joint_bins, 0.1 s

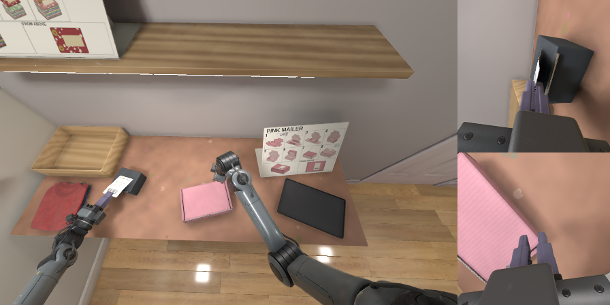R joints 10 -10 -14 92 -3 -92 -40, 512 -46 145, 18 18 -97, 84 -53 6, 14. L joints 19 54 -54 54 11 41 -31, 569 470 114, 83 -49 -26, -22 14 -97, 0. Torso joints 742. Base. Camera 224 -18 878, 47 -13 -87, -27 -96 0

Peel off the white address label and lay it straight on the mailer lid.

128 128 128 128 128 128 128 38 117 136 132 149 135 113 131 1 128 128 128 128
